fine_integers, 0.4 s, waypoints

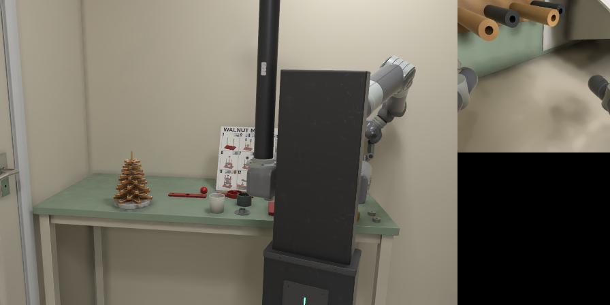R 734 27 164, -12 61 -78, -19 76 62, 119, tips 0 -72 176, 30 125 157, 0 70 178, -30 123 159. Base. Camera -1030 -172 491, 90 40 -19, 41 -91 2
73367,2735,16373,3413,-28988,-10132,11914,0,-7226,17574,3034,12467,15707,0,7019,17793,-3034,12268,15887,0,0,0

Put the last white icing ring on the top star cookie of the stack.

75368,900,7228,3156,-28817,-10459,11958,0,-7262,17566,3034,12382,15693,0,7011,17772,-3034,12479,15688,1,0,2
